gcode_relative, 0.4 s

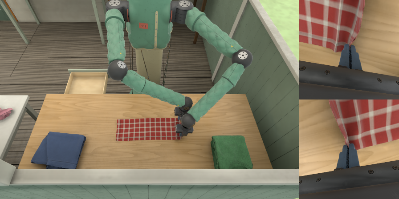R 678 236 857, 0 -7 -100, -1 -100 7, 3. L 812 237 856, 0 -7 -100, 1 100 -7, 3. Base. Camera 1388 1 2116, -57 0 -82, 0 100 1

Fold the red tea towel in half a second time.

T1 G91 G1 X0.1 Y-0.1 Z0.4 A0.0 B0.0 C0.0 S0.0
T2 G91 G1 X0.0 Y0.0 Z0.0 A0.0 B0.0 C0.0 S0.5
